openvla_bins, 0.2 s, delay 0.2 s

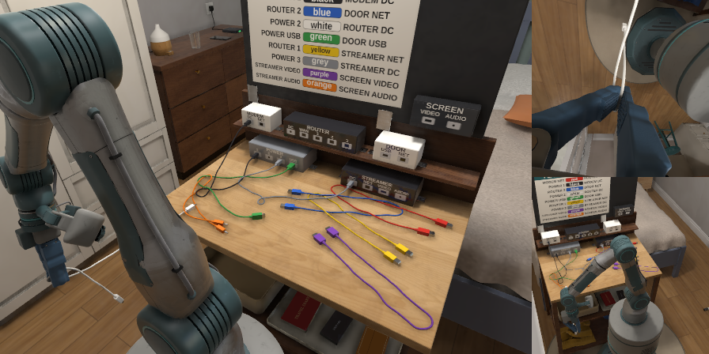R -449 220 761, 5 93 36, 75 20 -62, 0. Base. Camera 645, -5 -83 -56

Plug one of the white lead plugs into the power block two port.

126 131 127 129 129 129 1 128 128 128
